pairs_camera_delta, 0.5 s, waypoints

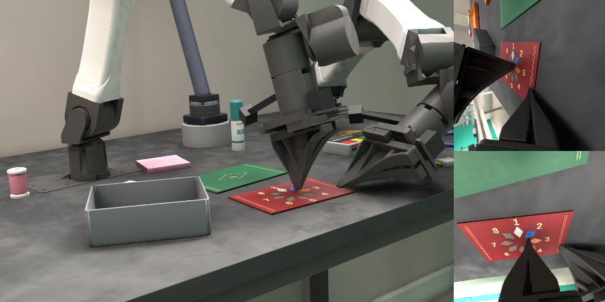R 98 43 829, 25 97 -2, 77 -19 62, 0. L 167 44 837, -72 67 -20, 57 73 38, 0. Camera 236, -5 -98 -21

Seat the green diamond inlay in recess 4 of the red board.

R: position x=+3 y=-18 z=-12 rotation rx=+0.2 ry=-0.1 rz=+0.3 | L: position x=+1 y=+0 z=-1 rotation rx=-0.1 ry=+0.1 rz=+0.0
